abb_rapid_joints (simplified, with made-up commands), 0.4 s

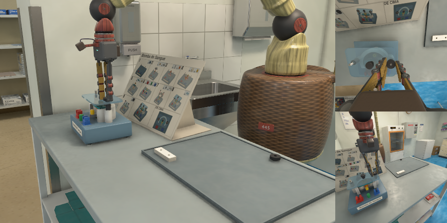R joints 34 38 22 64 0 56 167, 629 -409 160, 0 0 -100, 36 93 0, 27. Torso joints 313. Camera 1337 393 401, -76 -58 -28, -61 79 0
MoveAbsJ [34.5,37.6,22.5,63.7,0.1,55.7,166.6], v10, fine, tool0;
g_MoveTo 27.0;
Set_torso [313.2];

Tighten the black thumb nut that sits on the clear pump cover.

MoveAbsJ [34.5,37.4,22.5,63.9,0.1,55.8,167.7], v10, fine, tool0;
g_MoveTo 37.2;
